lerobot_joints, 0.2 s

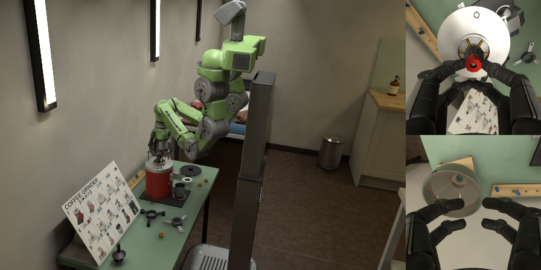R joints 12 -20 39 86 148 109 43, 473 -270 920, 26 0 -97, 0 100 0, 24, tips 18 -20 130, 18 20 131, -18 20 131, -18 -20 131. L joints -35 -11 36 92 101 160 112, 392 21 980, 7 12 -99, -88 47 0, 18, tips 18 17 146, 18 -17 146, -18 -7 142, -18 5 142. Torso joints 842. Base. Camera -216 1537 1811, 21 -89 -40, -96 -26 7
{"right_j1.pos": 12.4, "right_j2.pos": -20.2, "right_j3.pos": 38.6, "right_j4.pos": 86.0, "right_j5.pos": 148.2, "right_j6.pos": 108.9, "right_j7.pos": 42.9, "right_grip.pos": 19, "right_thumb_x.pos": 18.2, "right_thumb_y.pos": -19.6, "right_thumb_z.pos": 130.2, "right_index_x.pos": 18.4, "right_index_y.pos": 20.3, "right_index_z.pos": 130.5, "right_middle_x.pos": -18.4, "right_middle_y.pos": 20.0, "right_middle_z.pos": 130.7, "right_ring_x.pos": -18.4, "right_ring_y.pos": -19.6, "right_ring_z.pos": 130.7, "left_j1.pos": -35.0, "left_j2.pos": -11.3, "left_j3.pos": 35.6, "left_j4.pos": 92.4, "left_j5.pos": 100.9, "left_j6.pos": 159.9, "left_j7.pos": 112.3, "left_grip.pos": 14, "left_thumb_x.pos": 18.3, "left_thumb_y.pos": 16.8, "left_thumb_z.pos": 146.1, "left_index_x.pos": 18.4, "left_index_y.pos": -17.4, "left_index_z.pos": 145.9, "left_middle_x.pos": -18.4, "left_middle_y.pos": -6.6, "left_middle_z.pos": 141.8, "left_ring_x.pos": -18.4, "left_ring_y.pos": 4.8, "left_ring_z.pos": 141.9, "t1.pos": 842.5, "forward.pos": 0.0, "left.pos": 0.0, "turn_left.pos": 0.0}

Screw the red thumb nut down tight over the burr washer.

{"right_j1.pos": 12.4, "right_j2.pos": -20.3, "right_j3.pos": 38.6, "right_j4.pos": 86.1, "right_j5.pos": 148.2, "right_j6.pos": 108.9, "right_j7.pos": 42.9, "right_grip.pos": 19, "right_thumb_x.pos": 18.2, "right_thumb_y.pos": -19.5, "right_thumb_z.pos": 130.2, "right_index_x.pos": 18.4, "right_index_y.pos": 20.4, "right_index_z.pos": 130.4, "right_middle_x.pos": -18.4, "right_middle_y.pos": 19.6, "right_middle_z.pos": 130.8, "right_ring_x.pos": -18.4, "right_ring_y.pos": -18.9, "right_ring_z.pos": 130.7, "left_j1.pos": -34.9, "left_j2.pos": -11.4, "left_j3.pos": 35.7, "left_j4.pos": 92.4, "left_j5.pos": 100.9, "left_j6.pos": 160.0, "left_j7.pos": 112.2, "left_grip.pos": 3, "left_thumb_x.pos": 18.4, "left_thumb_y.pos": 1.0, "left_thumb_z.pos": 139.6, "left_index_x.pos": 18.4, "left_index_y.pos": 5.6, "left_index_z.pos": 136.2, "left_middle_x.pos": -18.4, "left_middle_y.pos": 3.3, "left_middle_z.pos": 137.0, "left_ring_x.pos": -18.4, "left_ring_y.pos": -5.3, "left_ring_z.pos": 136.9, "t1.pos": 842.5, "forward.pos": 0.1, "left.pos": 0.0, "turn_left.pos": 0.0}
